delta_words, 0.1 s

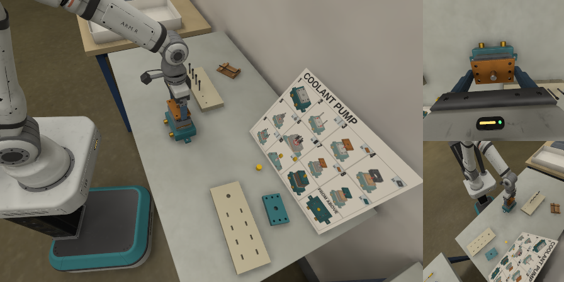R -85 575 534, 0 100 0, -44 0 90, 92. Base. Camera 693, 5 83 56, 100 -5 0

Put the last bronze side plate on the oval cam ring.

R down 2 close 10 B500500500
